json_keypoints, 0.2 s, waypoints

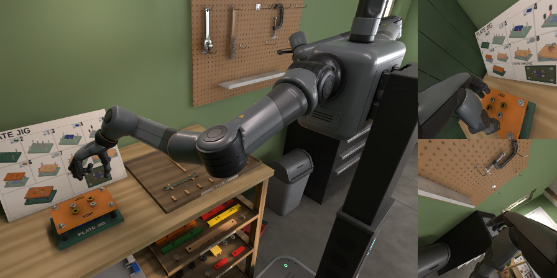R 475 -470 352, -6 -36 -93, 49 -82 29, 96, tips 17 -13 122, 29 106 123, 6 107 125, -18 107 121. L 508 645 182, -2 6 -100, -62 -78 -4, 60, tips 17 -8 124, 27 -85 124, 6 -85 125, -13 -40 67. Base. Camera -226 828 687, 64 -59 -49, -67 -74 1
{"right": {"points": [481.7, -426.4, 463.5, 446.5, -422.0, 335.0, 503.5, -517.3, 368.4], "thumb": [16.9, -12.8, 121.9], "index": [29.1, 106.0, 123.5], "middle": [5.6, 107.0, 124.6], "ring": [-18.0, 106.8, 121.1]}, "left": {"points": [509.8, 638.1, 301.7, 482.8, 613.7, 180.5, 532.6, 676.5, 183.3], "thumb": [16.6, -8.1, 123.8], "index": [27.0, -84.7, 124.4], "middle": [5.6, -84.9, 124.7], "ring": [-13.1, -40.5, 66.6]}, "base": [0.0, 0.0, 0.000]}

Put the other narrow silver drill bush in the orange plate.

{"right": {"points": [481.8, -426.6, 463.5, 446.6, -422.2, 335.1, 503.7, -517.4, 368.5], "thumb": [16.8, -12.7, 121.9], "index": [29.1, 105.9, 123.5]}, "left": {"points": [496.2, 596.2, 307.1, 468.7, 570.7, 186.2, 518.6, 633.8, 188.3], "thumb": [16.6, -8.2, 123.8], "index": [26.7, -84.9, 124.4], "middle": [5.6, -85.1, 124.8], "ring": [-13.2, -40.5, 66.7]}}
